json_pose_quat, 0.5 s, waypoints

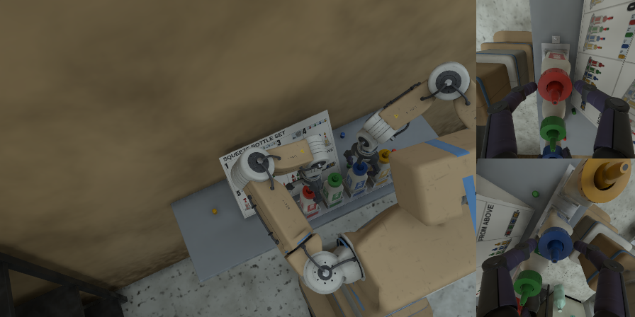R 321 -52 974, 0 -1 -100, -87 -49 0, 54, tips 0 -36 146, 0 35 146. L 322 141 974, 0 0 -100, 100 7 0, 55, tips 0 36 146, 0 -35 146. Base. Camera -113 416 2286, 45 -7 -89, -40 -91 -13
{"right": {"position": [0.321, -0.052, 0.974], "rotation": [0.002, 0.864, -0.504, 0.002], "gripper": 0.054, "thumb": [0.000, -0.036, 0.146], "index": [0.000, 0.035, 0.146]}, "left": {"position": [0.322, 0.141, 0.974], "rotation": [0.000, 0.681, 0.732, -0.001], "gripper": 0.055, "thumb": [0.000, 0.036, 0.146], "index": [0.000, -0.035, 0.146]}, "base": [0.000, 0.000, 0.000]}

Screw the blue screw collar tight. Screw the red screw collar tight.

{"right": {"rotation": [0.002, 1.000, 0.026, 0.001]}, "left": {"position": [0.322, 0.141, 0.973], "rotation": [0.000, 0.192, 0.981, -0.002]}}
